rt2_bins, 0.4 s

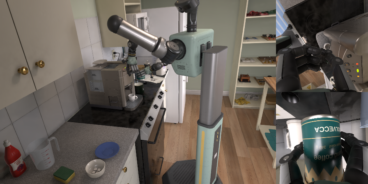R 756 -236 151, 90 15 -42, -16 99 0, 92, tips 0 -55 145, 23 54 147, 0 55 146, -23 53 147. L 461 206 326, 17 10 -98, 99 -6 16, 0, tips 0 0 145, 23 -11 108, 0 -11 109, -23 -11 108. Base. Camera -551 1174 790, 64 -65 -41, -74 -67 -9

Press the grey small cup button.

0 181 93 104 129 129 59 99 128 128 128 128 128 128 128 128 128 128 128 128 110 150 102 112 145 220 255 128 128 128 128 128 128 128 128 128 128 128 128 128 128 128
